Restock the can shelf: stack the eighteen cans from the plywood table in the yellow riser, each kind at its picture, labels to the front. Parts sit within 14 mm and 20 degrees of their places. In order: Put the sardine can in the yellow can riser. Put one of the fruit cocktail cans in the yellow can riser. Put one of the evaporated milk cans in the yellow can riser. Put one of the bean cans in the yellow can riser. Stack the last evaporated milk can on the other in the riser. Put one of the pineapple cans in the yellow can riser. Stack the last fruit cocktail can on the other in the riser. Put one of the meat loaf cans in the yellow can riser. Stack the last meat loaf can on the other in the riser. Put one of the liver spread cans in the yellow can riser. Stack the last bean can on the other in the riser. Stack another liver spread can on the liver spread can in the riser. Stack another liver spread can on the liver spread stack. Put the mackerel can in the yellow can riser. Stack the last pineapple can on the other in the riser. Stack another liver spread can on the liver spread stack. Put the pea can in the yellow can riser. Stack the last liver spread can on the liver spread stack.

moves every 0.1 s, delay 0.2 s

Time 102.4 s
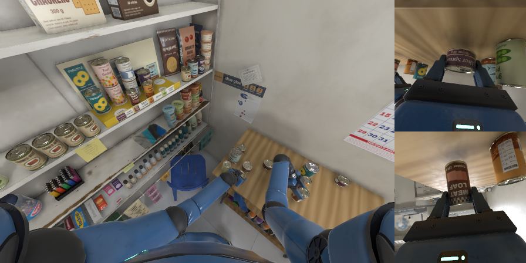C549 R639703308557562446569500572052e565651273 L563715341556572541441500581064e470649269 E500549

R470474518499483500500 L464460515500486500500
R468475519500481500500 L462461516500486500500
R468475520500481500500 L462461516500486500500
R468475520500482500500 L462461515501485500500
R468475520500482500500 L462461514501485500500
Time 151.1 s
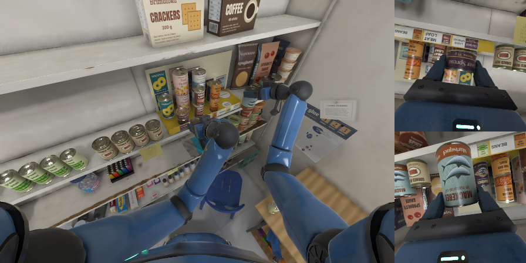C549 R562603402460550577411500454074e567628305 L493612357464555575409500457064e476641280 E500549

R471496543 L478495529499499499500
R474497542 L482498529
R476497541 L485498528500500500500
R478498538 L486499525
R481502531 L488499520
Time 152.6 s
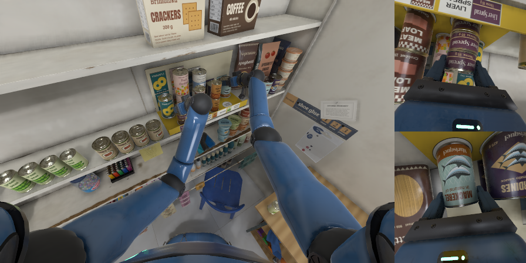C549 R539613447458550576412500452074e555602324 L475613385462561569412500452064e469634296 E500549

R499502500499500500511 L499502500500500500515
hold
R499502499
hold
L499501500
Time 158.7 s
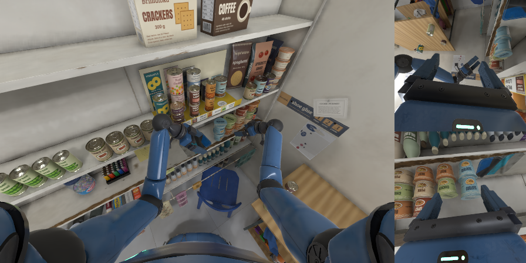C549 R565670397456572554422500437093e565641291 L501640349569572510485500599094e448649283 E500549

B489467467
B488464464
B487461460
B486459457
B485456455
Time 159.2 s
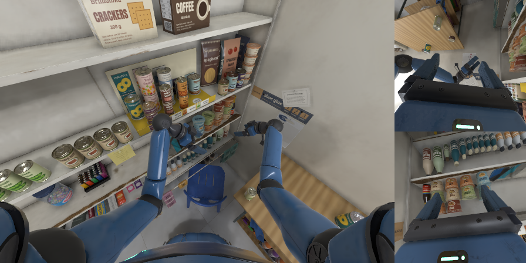C549 R565670397456572554422500437093e565641291 L501640349569572510485500599094e448649283 E500549

B484453452
B483452451
B482451450
B482450448
B483449448
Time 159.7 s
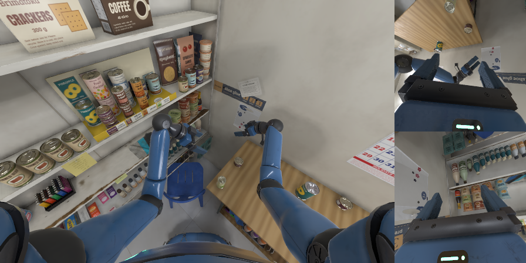C549 R564670397456572554422499437093e568641288 L501640349569572510485500599094e451649283 E500549

B483449448
B482450448
B482451449
B483452450
B484453452
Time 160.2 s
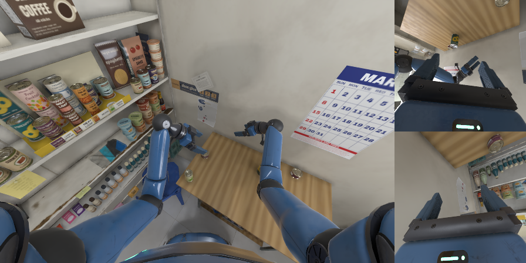C549 R564671397456572554422499437093e564641291 L501640349569572510485500599094e447649283 E500549

B485455454
B486457457
B487461459
B488464462
B489467466
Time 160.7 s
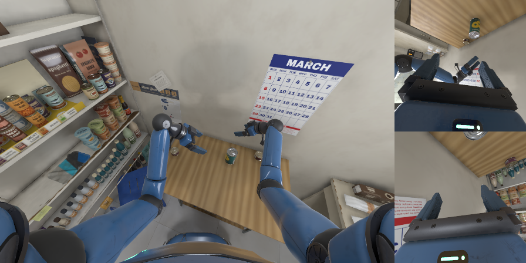C549 R564670397456572554422499437093e567641289 L501639349569572510485500599094e450649283 E500549

B490470470
B492474474
B493479478
B495483483
R497500501500500499500 B496487488
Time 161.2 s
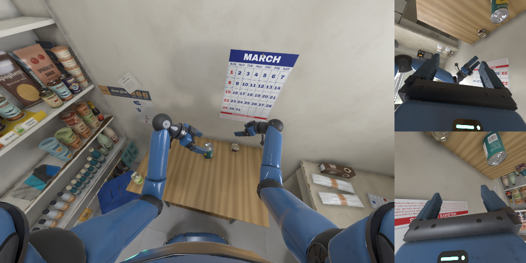C549 R564670397456572554422499437093e563641291 L501639349569572510485500599094e446649283 E500549

B498492492
R498499500
hold
hold
hold
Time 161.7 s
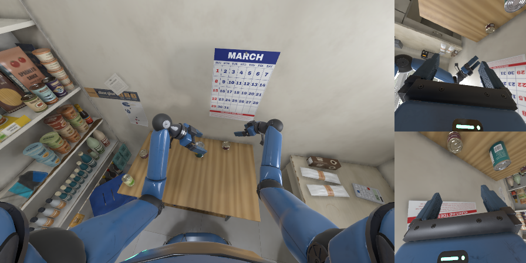C549 R564670397456572554422500437093e563641291 L500639349568572510485500599094e446649283 E500549

hold
hold
hold
R500502500 L500502500
R499507500e500508500 L499508500e500508500
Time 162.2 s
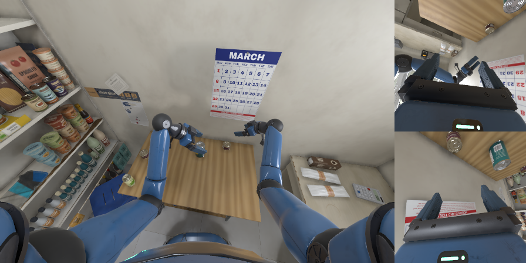C549 R564670397456572554422500437093e564641291 L501639349569572510485500599094e447649283 E500549

R499514500e500516500 L499514500e500516501
R499519500e500521500 L499519500e500520501
R500523500e500521500 L500523500e500521499
R501526500e500521499 L501526500e499522496
R501523500e500520499 L501523500e500521498
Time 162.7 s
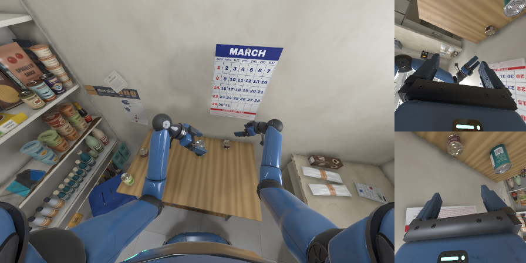C549 R564671397456572554422500437093e564643291 L501640349569572510485500599094e447650283 E500549

R500520499e500520500 L500520499e500520500
R499519499e500520500 L499519499e500520500
R499518500e500520500 L499518500e500520501
R500519500e500520500 L500519500e500520501
R501520500e500520500 L501520500e500520500
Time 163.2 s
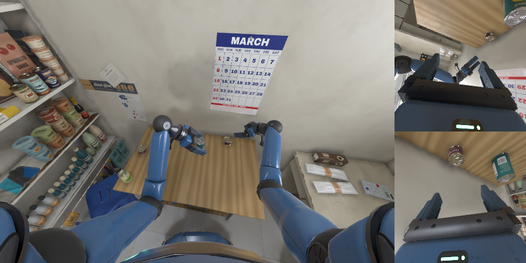C549 R564672397456572554422500437093e564643291 L501641349569572510485500599094e447650282 E500549

R501520500e500520500 L501520500e500520500
R500519500e500520500 L500519500e500520500
R499518500e500520500 L499518499e500520501
R499520499e500521500 L499520499e500521500
R500520499e500521500 L500521500e500521500
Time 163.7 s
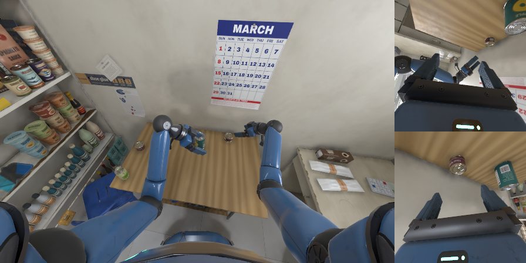C549 R564672397456572554422500437093e564642291 L501641349569572510485500599094e447649282 E500549

R500520500e500521500 L500521500e500521500
R500518500e500520501 L500518500e500520502
R500513500e500519501 L500512500e501518504
R500506500e500511501 L500506500e501510503
hold
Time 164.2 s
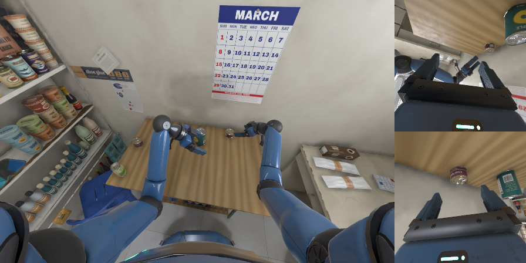C549 R564672397456572554422500437093e564643291 L501641349569572510485500599094e447650282 E500549

L500500499
hold
hold
hold
L496503507
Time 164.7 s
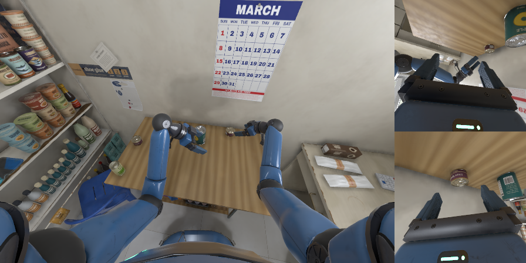C549 R564670397456572554422500437093e564642291 L501639349569572510485500599094e447649283 E500549

L492505516
L486508529
R500500500 L481512539
L478514545
L477514547
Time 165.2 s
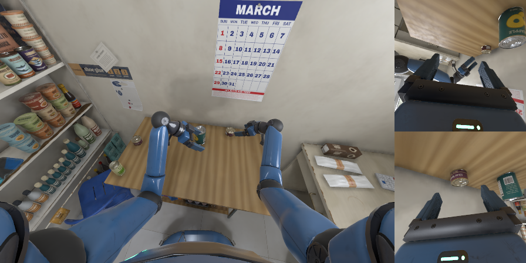C549 R564670397456572554422500437093e564642291 L498641354569572510486500599094e446647287 E500549

L477514546
L477514545
L480512541
L483510535
L488507524
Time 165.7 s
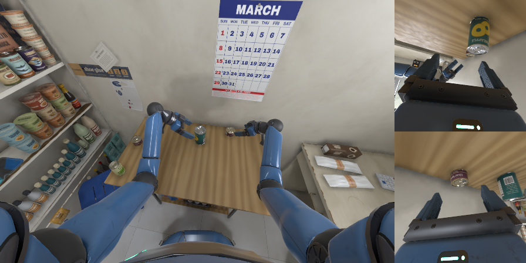C549 R564670397456572554422500437093e564642291 L486650381569572510486500599094e441637301 E500549

L492504515
L496502507
hold
hold
hold
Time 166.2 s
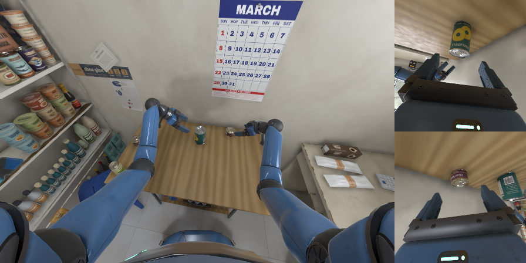C549 R564670397456572554422500437093e564642291 L480653393569572510486500599094e439629309 E500549

R499502502501500501500 L503502500500500498500
R496506505 L506504501501500495500
R493511509503500502500 L510507501502499490500
R490515512505500504500 L513509502502499486500
R488519515505500505500 L515510502502500485500
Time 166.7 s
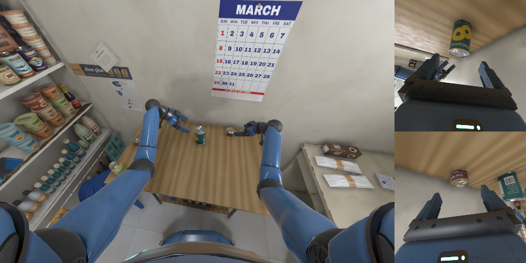C549 R564672398456571555422500437093e564641291 L481654393571569511486500599094e439630309 E500549

R487521518505500504500 L516510502503500484500
R487522518504500503500 L516511502503499485500
R487520516503500502500 L515512502502499488500
R488517513 L518516502502500491500
R491513510 L521520503501500494500
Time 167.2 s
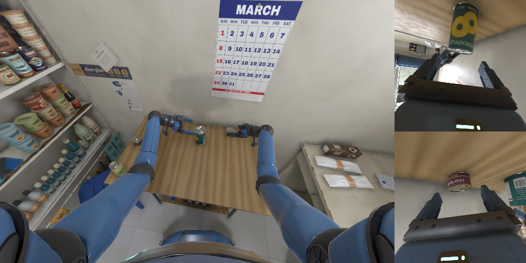C549 R557682407451563560423500437093e563639295 L490660394587547514484500599094e438633306 E500549

R494510508 L520519503
R495509506 L516516503500499499500
R496505504 L511511502
R497503502 L507507501
R499501501 L503503500
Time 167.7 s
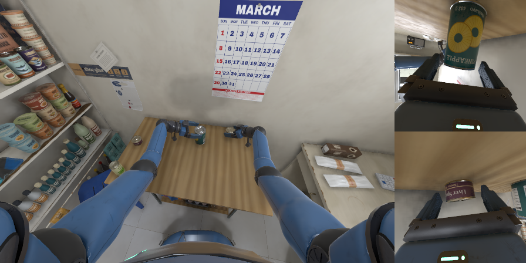C549 R552690413450562561423500437093e562633302 L499669396592537515484500599094e441630309 E500549

hold
hold
hold
R500500500500500500461 L500500500500500500471
hold
R500499500
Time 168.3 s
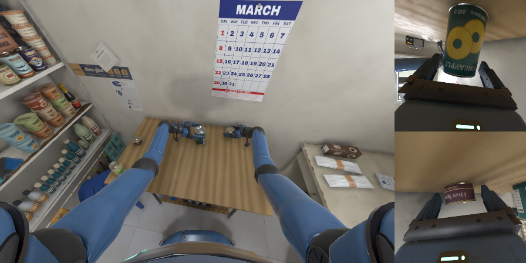C549 R552691413450562561422500437093e562632303 L501671396592537515484500599094e443629310 E500549

hold
hold
hold
hold
hold
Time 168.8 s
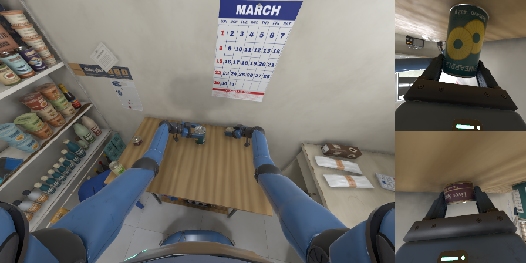C549 R552691413450562561422500437064e562632303 L502671396592537515484500599074e443628310 E500549

R500498499 L500496499
R500496499 L500491499
R500492500 L500479500
R500487500 L500468499501499500500
R500482498 L500461498501495500500
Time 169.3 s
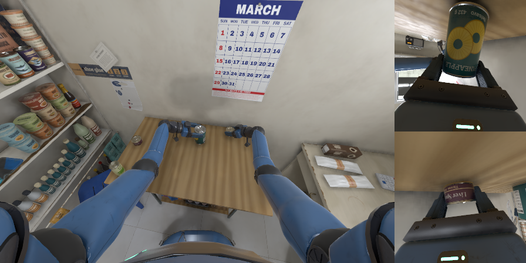C549 R552690413450562561422500437064e562633302 L501670396591538515484501599074e442629309 E500549

R499477497 L501461496500490499500
R498473496500501500500 L503463494500486499500
R496470496500502500500 L503464494501484499500
R495469493500503501500 L502465494501483499500
R494468491501505501500 L502464493501482499500
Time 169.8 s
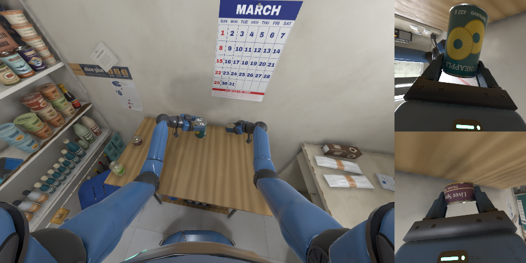C549 R551678412451562561422500438064e561636299 L502651394587539530467500594074e443639299 E500549

R492469490501505500500 L502464493501482499500
R492469490500505500500 L502464493501482499500
R492469490500506500500 L501465493500482499500
R492470490500506500500 L501466493500482499500
R492469490500505500500 L501465493501482499500
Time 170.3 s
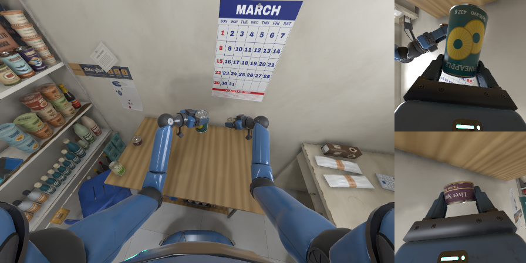C549 R548662408457562566416500445064e557641293 L503632391571538559437500577074e447646288 E500549

R493469490500505500500 L501465492501481499500
R492469490500505500500 L501466492500482499500
R492469489500505500500 L501466492500482500500
R492469489500506500500 L500466492501482500500
R492469490501506501500 L500466491501482499500
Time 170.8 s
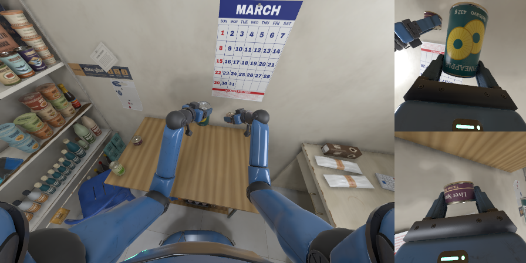C549 R543645403464562570411500455064e554644290 L503614388547538580414500551074e454646285 E500549

R493469490501505501500 L500465491500481499500
R493470489500505500500 L500465491500481500500
R493472490500505500500 L500466491501482500500
R494475491500505500500 L500467491501482500500
R494478492500504500500 L500468491500483500500
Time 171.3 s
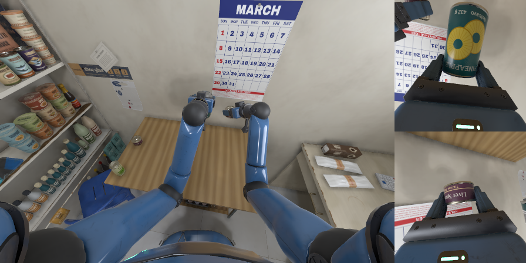C549 R539629397472562574406500465064e551643291 L503596383516538591401500517074e467640290 E500549

R495482494500503500500 L500472492500485500500
R497487496 L500478493500489500500
R498491497500501500500 L500485495500493500500
R499495498 L500491497500496500500
R499498498
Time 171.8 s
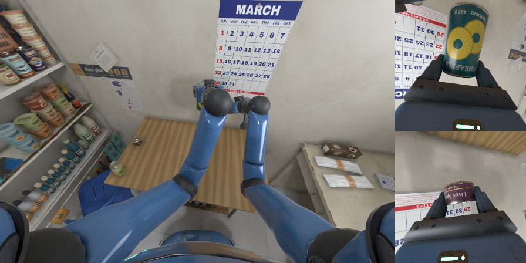C549 R537619394476562575405500470064e548641295 L502582379491538592401500490074e481629294 E500549

hold
L499499499501500501500
hold
L500498498
R500497499 L500496498
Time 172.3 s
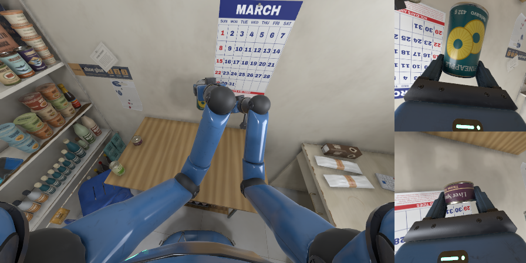C549 R537618394477562575404500471064e548641295 L502581379488538592401500487074e483628294 E500549

R500491499e500492501 L500490499e501492501
R500483499e500484500 L500482499e500483500
R500476499e500478501 L500476498e501477501
R500472499e500477503 L500472498e502475502
R500474499e500477503 L500474498e502476502
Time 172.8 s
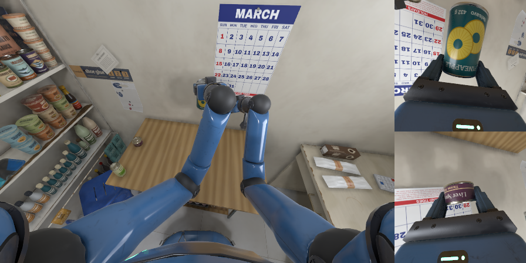C549 R537618394477562575404500471064e548642295 L502580378488538592401500487074e483628294 E500549

R500479499e500480500 L500478499e500479500
R500480499e500481499 L500479499e500480500
R499480499e500480500 L500479499e500480500
R499480499e500481499 L499480499e499481499
R500485499e500483496 L499485498e498484497
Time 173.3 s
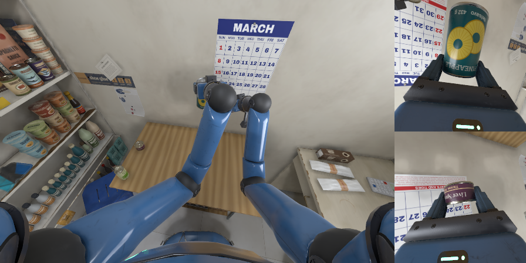C549 R537617394477562575404500471064e548641296 L503579379488538592401500487074e484627295 E500549

R500492499e500490496 L500492498e498492497
hold
R500500499
L500497500
hold
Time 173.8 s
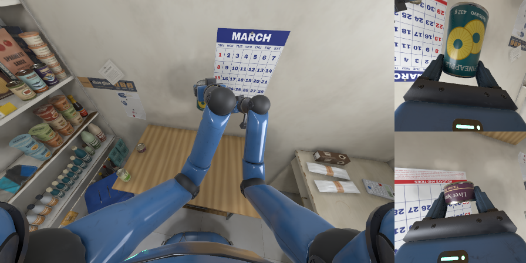C549 R537619394477562575404500471064e548641295 L503581379488538592401500487074e483628294 E500549

hold
B501503504
B502509512
B503516522
B503523531
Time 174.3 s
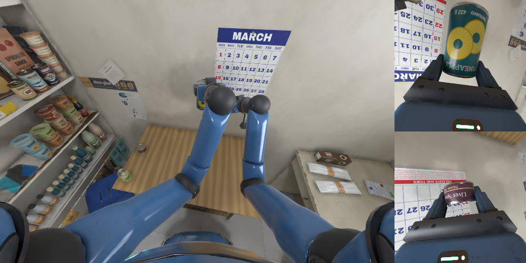C549 R536618394477562575404499471064e548641295 L502581379488537592401499487074e483628294 E500549

B504529540
B505535548
B506539554
B506544561
B506548566
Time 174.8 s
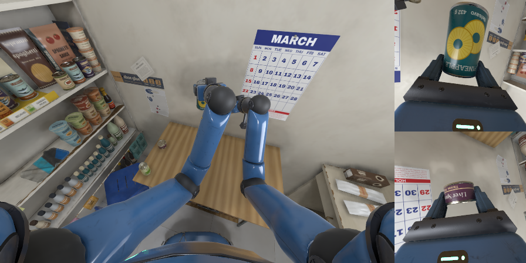C549 R536619394477562575404500471064e552641293 L502581379488538592401500487074e486628294 E500549

B506551572
B507554575
B507556578
B507557580
B506557580
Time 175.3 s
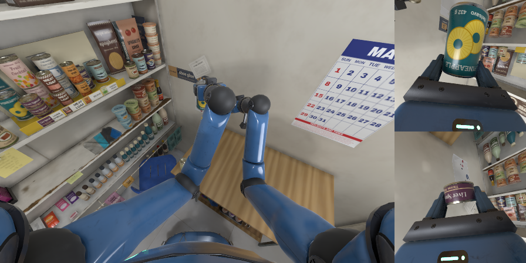C549 R536619394477562575404500471064e553641292 L502581379488538592401500487074e488628293 E500549

B506557579
B506556577
B507553575
B507550571
B506546566
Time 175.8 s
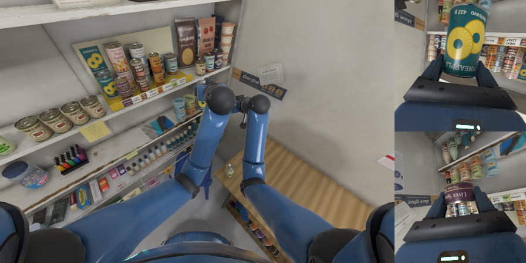C549 R537619394477562575404500471064e548641294 L503581379488538592401500487074e483628294 E500549

B505543560
B505538552
B505532545
B505526538
B504520529
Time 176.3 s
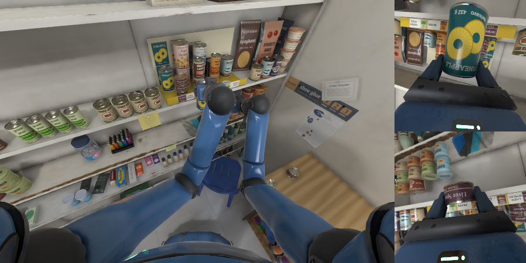C549 R537619394477562575404500471064e552641293 L503581379488538592401500487074e487628293 E500549

B503514519
B501507510
hold
hold
hold
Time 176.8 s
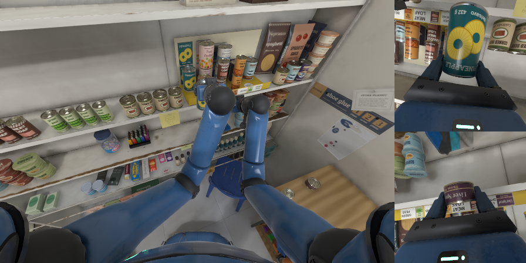C549 R537619394477562575404500471064e549641294 L503581379488538592401500487074e484628294 E500549

hold
hold
hold
L502496500503498500500
L508493501505496501500
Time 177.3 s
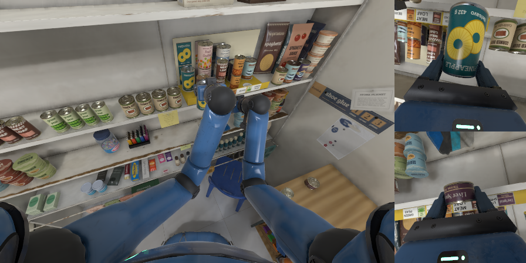C549 R537618394477562575404500471064e548641295 L503581379488538592401500487074e483628294 E500549

L511489498508493502500
L510486494511490502500
L505486488512490503500
L498487485510492503500
L493489490506494501500
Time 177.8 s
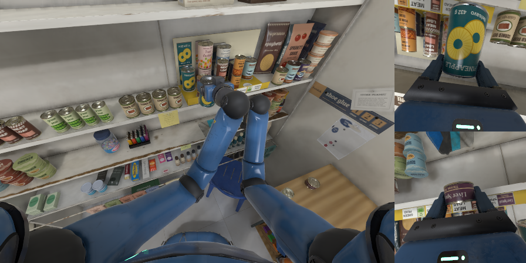C549 R536618394477562575404500471064e548641295 L506576378475524594403500475074e487627291 E500549

L490489500502496500500
L487486517498498499500
L484483532495499498500
L483481541493500498500
L483481544492500497500
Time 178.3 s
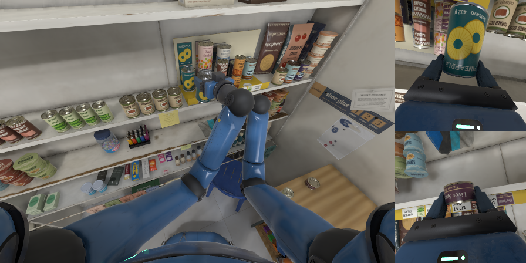C549 R537618394477562575404500471064e548641295 L502570380467520592406500466074e489625292 E500549

L482480545492500497500
L482482545492501497500
L481486546495501498500
L481491547497500499500
L482495548
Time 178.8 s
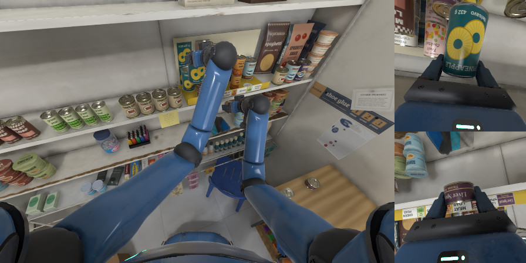C549 R537619394477562575404500471064e548641295 L493562403468535588406500466074e485605311 E500549

L483497546
L486499537
L489499526
L494503515501501500500
L497507508
